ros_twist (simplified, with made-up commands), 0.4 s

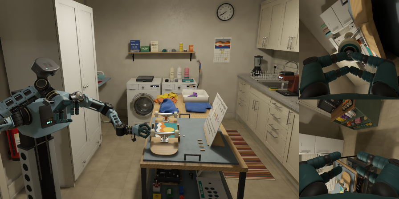R 540 -228 392, 79 0 -61, -57 -36 -74, 30, tips 19 -23 109, 19 23 109, -19 23 109, -19 -23 109. L 617 377 117, 92 38 0, -20 48 -86, 6, tips 19 12 108, 19 -11 109, -19 -6 110, -19 7 110. Base. Camera 1279 -896 738, -45 85 -26, 89 46 -1

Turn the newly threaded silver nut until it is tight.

right_twist: {linear: {x: 0.000, y: 0.000, z: 0.000}, angular: {x: 0.00, y: 0.00, z: 0.00}}
right_gripper: {position: 0.030}
right_thumb: {thumb_x: 0.000, thumb_y: 0.000, thumb_z: 0.000}
right_index: {index_x: 0.000, index_y: 0.000, index_z: 0.000}
right_middle: {middle_x: 0.000, middle_y: 0.000, middle_z: 0.000}
right_ring: {ring_x: 0.000, ring_y: 0.000, ring_z: 0.000}
left_twist: {linear: {x: 0.001, y: -0.006, z: 0.005}, angular: {x: 0.43, y: 0.20, z: 0.00}}
left_gripper: {position: 0.000}
left_thumb: {thumb_x: 0.000, thumb_y: -0.008, thumb_z: -0.003}
left_index: {index_x: 0.000, index_y: 0.011, index_z: -0.005}
left_middle: {middle_x: 0.000, middle_y: 0.003, middle_z: -0.004}
left_ring: {ring_x: 0.000, ring_y: -0.003, ring_z: -0.004}
cmd_vel: {linear: {x: 0.000, y: 0.000}, angular: {z: 0.000}}
